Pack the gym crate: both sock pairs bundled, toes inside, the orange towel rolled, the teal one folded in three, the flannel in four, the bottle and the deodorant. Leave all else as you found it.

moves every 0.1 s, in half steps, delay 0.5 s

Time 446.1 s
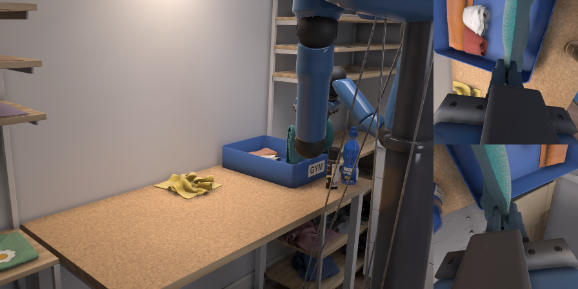C515 R610602708489591540434464565015e657594633 L585602682488591540566537435008e575592593

R510544491492500492500 L509544491494502493500
R505544494494500493500 L505544494494500493500
R497542501492500492500 L497542501492500492500
R492540508491500491500 L490538507491500490500
R485536515491500490500 L485536515490500489500
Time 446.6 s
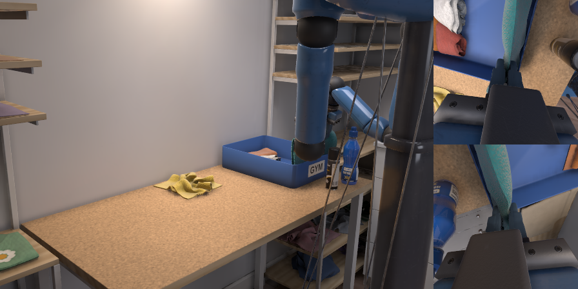C515 R614614704497595532431475568015e660594629 L589614678496595532569525432008e574592589

R480532520491500490500 L479534522489500491500
R477530523489500491500 L477530523491500491500
R477528523489500491500 L478528521491500490500
R478526521491500491500 L478526521491500490500
R478526521492500492500 L477524523491500491500
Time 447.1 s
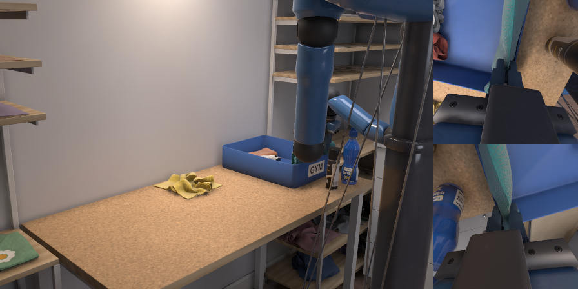C515 R615625703504597525430485569015e660594629 L589625677504597525570515431008e573593587

R477524523493500490500 L475526522491500491500
R476524524491500490500 L476526524492500492500
R474526524491500491500 L476526524492500492500
R476524524492500492500 L475524522491500491500
R476524524492500492500 L475524522491500491500
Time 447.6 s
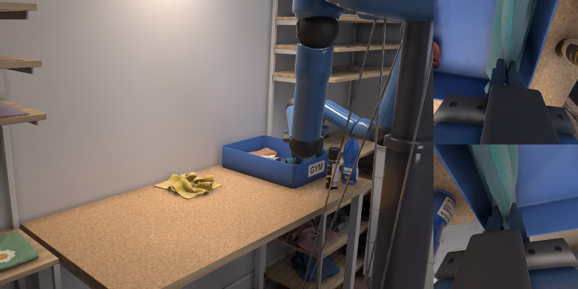C515 R609634709513598516429498570015e651592639 L583634683513598516571502430008e571591595

R476524524491500491500 L477524523492500492500
R476524524491500491500 L476522524492500492500
R477522523492500492500 L476522524491500491500
R481518518492500492500 L481518518492500492500
R485512513494500495500 L486512511496500494500
